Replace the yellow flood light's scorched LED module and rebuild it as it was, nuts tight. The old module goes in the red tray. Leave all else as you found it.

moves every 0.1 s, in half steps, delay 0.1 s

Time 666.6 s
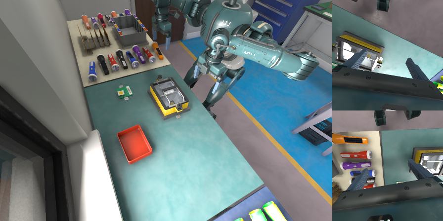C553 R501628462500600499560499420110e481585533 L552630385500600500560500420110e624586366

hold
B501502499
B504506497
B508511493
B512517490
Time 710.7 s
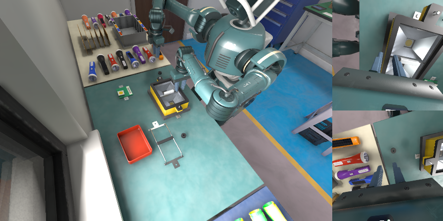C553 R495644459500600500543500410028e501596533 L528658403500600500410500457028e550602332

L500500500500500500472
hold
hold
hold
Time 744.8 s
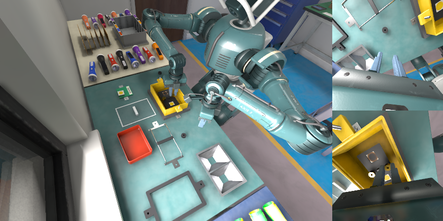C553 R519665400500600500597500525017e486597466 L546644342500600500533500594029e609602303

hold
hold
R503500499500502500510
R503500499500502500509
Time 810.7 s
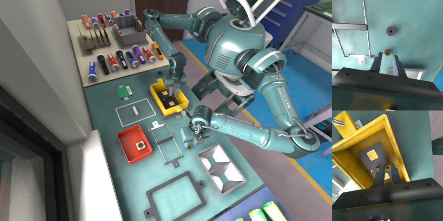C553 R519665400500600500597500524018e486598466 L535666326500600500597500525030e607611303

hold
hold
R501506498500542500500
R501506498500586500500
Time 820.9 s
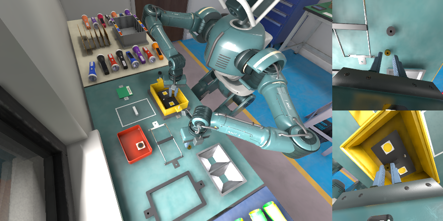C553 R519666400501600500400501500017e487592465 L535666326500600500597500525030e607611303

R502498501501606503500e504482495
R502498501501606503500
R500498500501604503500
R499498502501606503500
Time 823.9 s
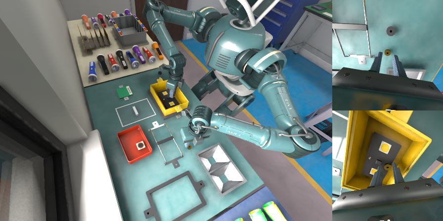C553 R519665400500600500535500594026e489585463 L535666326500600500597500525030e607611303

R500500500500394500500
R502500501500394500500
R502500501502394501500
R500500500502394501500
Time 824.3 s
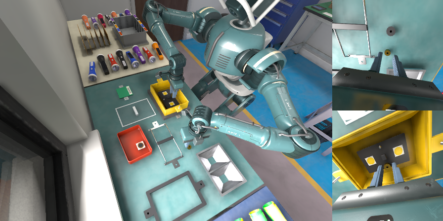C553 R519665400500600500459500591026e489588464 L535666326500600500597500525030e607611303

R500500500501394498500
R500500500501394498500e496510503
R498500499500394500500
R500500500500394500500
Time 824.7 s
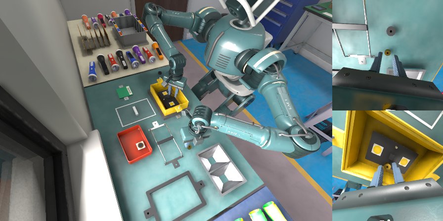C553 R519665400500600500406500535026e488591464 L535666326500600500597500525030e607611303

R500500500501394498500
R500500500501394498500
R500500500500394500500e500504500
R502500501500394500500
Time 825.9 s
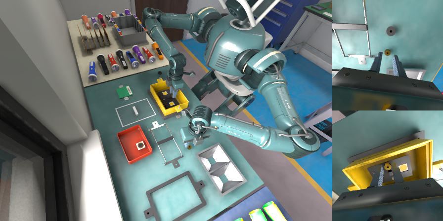C553 R519665400500600500542500409026e486596465 L536666326500600500597500525030e607611303

R500500500503394499500
R500500500502394501500
R500500500500394500500
R500500500500394500500e499500502
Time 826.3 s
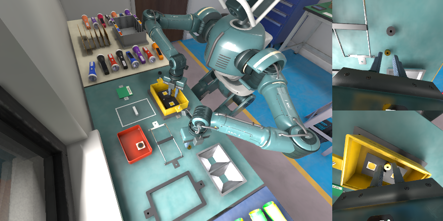C553 R519665400500600500594500466026e486598465 L535666326500600500597500525030e607611303

R500500500501394498500
R500500500501418498500
R500500500500460500500
R500500500
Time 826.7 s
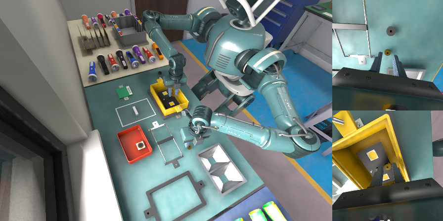C553 R519665400501600500595499530026e486599466 L535666326500600500597500525030e607611303

hold
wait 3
R500502500
hold
hold
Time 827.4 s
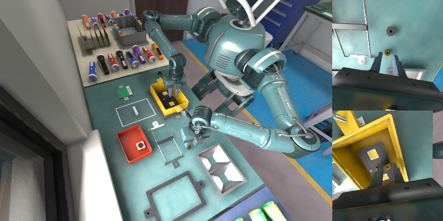C553 R519665400500600500595500531026e486599466 L535666326500600500597500525030e607611303

hold
R500502500
R499502502500500500474
hold
hold
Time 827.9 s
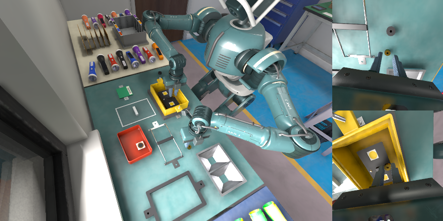C553 R519666400500600500595500531019e486599466 L535666326500600500597500525030e607611303

hold
R500500500500506500500
R500500500500542500500
R500500500500582500500
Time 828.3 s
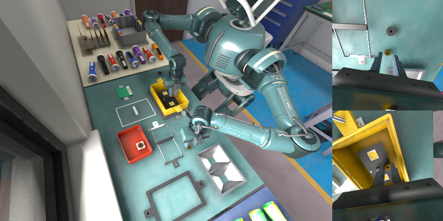C553 R519666400500600500596500526018e486599466 L535666326500600500597500525030e607611303

R500500500500602500500
R500500500500606500500e501492498
R500500500500606500500
R500500500499606502500
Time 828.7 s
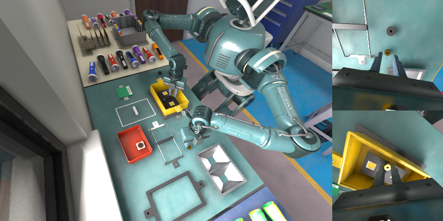C553 R519666400500600500589500454018e486598466 L535666326500600500597500525030e607611303

R499500502499606502500
R499500502499606502500e503488499
R500500500500606500500
R500500500500606500500
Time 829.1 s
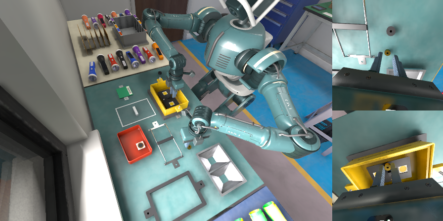C553 R519666400500600500530500405018e486597465 L536666326500600500597500525030e607611303

R500500500499606502500
R500500500499606502500
R499500502499606502500e503486499
R499500502499606502500
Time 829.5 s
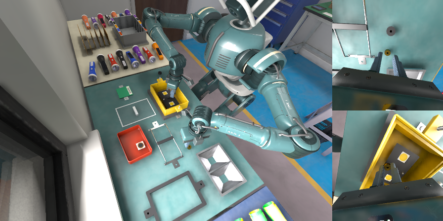C553 R519666400500600500453500412018e487596465 L535666326500600500597500525030e607611303

R499500502499604502500
R499500502499604502500
R499500502499606502500
R499500502499606502500
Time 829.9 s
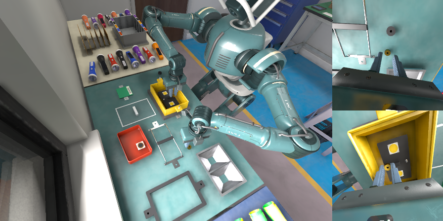C553 R519666400501600500405501470018e487594465 L535666326500600500597500525030e607611303

R499500502498606504500e504484497
R499500502500606504500
R499500502501606503500
R499500502501606503500
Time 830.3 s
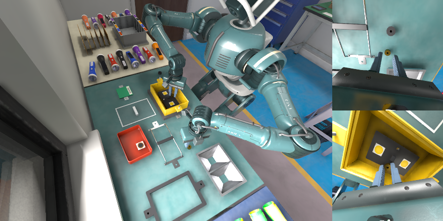C553 R519666400501600499411501547018e487592465 L535666326500600500597500525030e607611303

R499500502501606503500
R499500502501606503500e507480495
R499500502502606501500
R500500500502606501500
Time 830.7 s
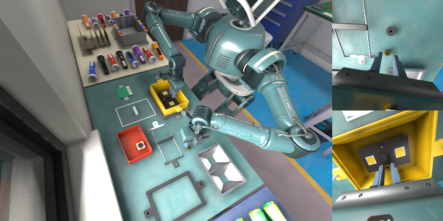C553 R519666400500600499470501596018e488589465 L536666326500600500597500525030e607611303

R500500500502606501500
R500500500502606501500
R500500500500608500500
R500498500500602500500
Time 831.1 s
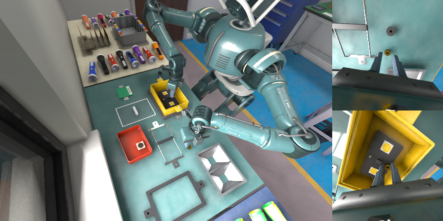C553 R519666400500600500545500589018e489587464 L535666326500600500597500525030e607611303

R500498500500566500500
R500498500500528500500
hold
hold
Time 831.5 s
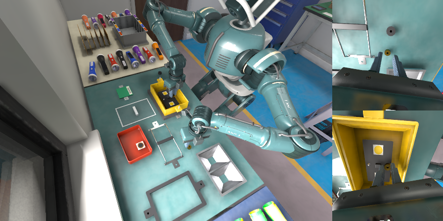C553 R519666400500600500575500567018e490585463 L535666326500600500597500525030e607611303

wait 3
R499498502
hold
hold
R499498502500502500510
R499498502500502500508
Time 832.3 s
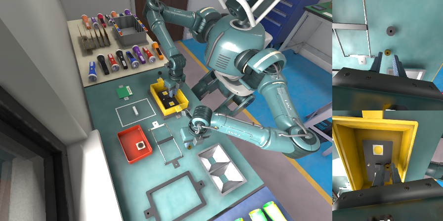C553 R519666400500600500575500566018e490585463 L535666326500600500597500525030e607611303

R500498500
hold
R500500500500476500500
R500498500500432500500
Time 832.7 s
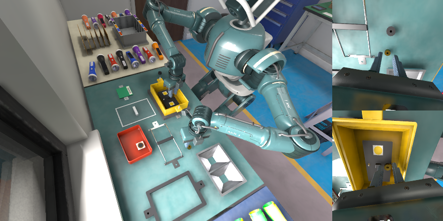C553 R519666400501600500576500565026e490585464 L535666326500600500597500525030e607611303

R500498500500400500500e497506501
R500500500500390500500
R500500500500388500500
R500500500502388501500
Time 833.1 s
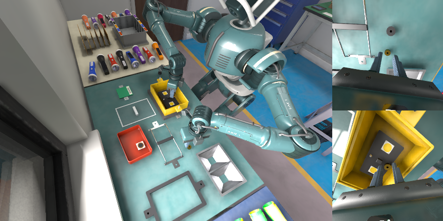C553 R519665400500600500522500598026e489587464 L535666326500600500597500525030e607611303

R500500500502388501500
R501500498501388498500
R500500500501414498500
R500500500500458500500
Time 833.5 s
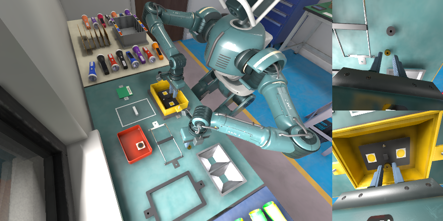C553 R519665400500600500443500582026e488590464 L536666326500600500597500525030e607611303

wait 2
R500500500500500500500
hold
R500502500
R500504500
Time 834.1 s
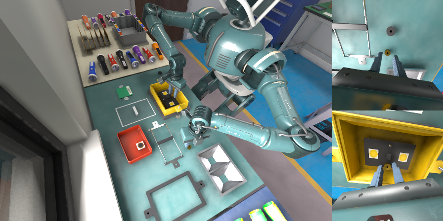C553 R519665400500600500428500570026e488591465 L535666326500600500597500525030e607611303

R500504500500500500474
hold
hold
hold
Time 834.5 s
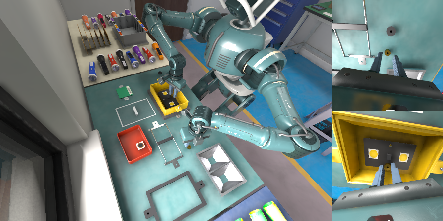C553 R519666400500600500428500570018e488591464 L535666326500600500597500525030e607611303

hold
hold
R498500499500526500500
R498500499500570500500e504486497
R498500499499604502500
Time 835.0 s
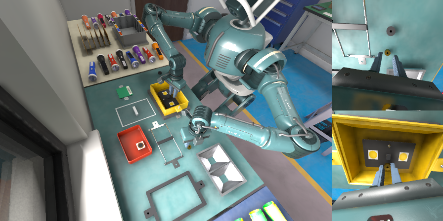C553 R519666400501600500437501578018e488591464 L535666326500600500597500525030e607611303

R499500502499614502500
R499500502500616500500
R500500500500618500500
R500498500500620500500
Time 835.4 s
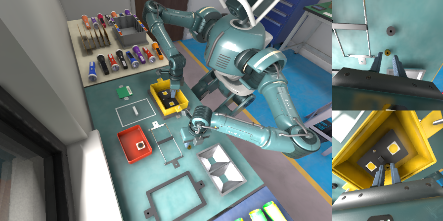C553 R519666400500600500512500599017e488588464 L535666326500600500597500525030e607611303

R500498500499620502500e509476495
R500498500499594502500
R500498500500548500500
hold
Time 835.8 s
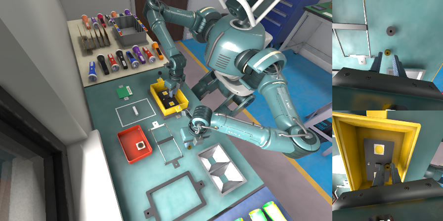C553 R519666400500600500573500568017e490585463 L536666326500600500597500525030e607611303

hold
L500516500
L500532500
L500534500
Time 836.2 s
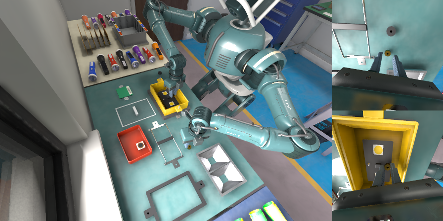C553 R519666400500600500574500567017e490585463 L535668326500600500597500525030e607612303

L500526500
L500514500
L500504500
hold
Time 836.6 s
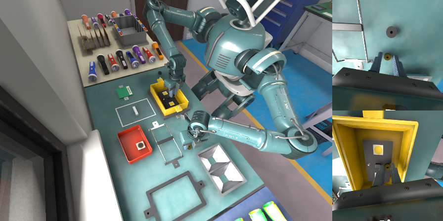C553 R519666400500600500575500566017e490585463 L535673326500600500597500525030e607613304

R498498499500504500510 L500500500500500500470
R498498499500504500509
R500500500
hold
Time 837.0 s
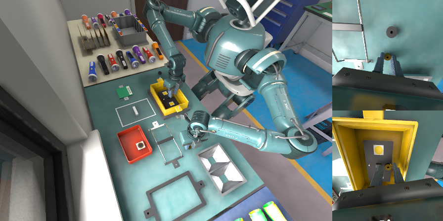C553 R519666400500600500576500565026e490584463 L535673326500600500597500525018e607613304

R502498501 L500496500
R502480501500494500500 L500472500
R499460502500490500500 L499442502e501476498
R494438513500498500500 L495414511
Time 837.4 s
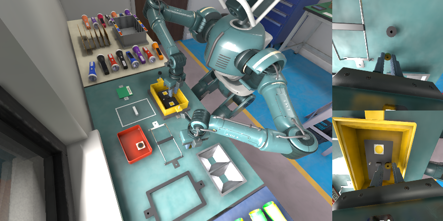C553 R519663400500600500574500567026e490584464 L535669326500600500597500525017e607613304

R488426525500506500503 L491402524
R474438554500512500500 L480414550501498498500
R462462579501516498500 L468438576
R456480592501516498500 L459466596498498499500
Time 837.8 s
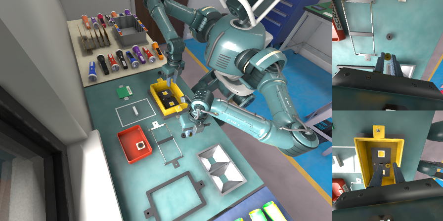C553 R515650408500600499577501563029e490577474 L532650334500600500597500526017e602607304

R455488594502514501500 L455488603e410486521
R455490594502512501500 L455498603500498500500e406486530
R454492596501512498500 L455500603e408494536
R452492595501512498500 L456500605502498501500e408492545
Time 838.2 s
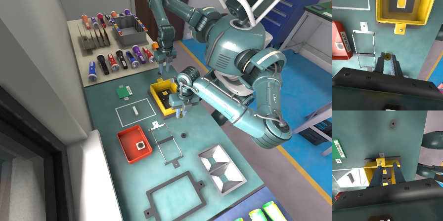C553 R505647429500600500584500555029e490578497 L523647356501600499596499527017e583604308

R454492596502512501500 L456502605
R455492594502512501500 L454500605502498501500
R458492588502512501500 L455504603
R466494570502510501500 L457518599499502502500
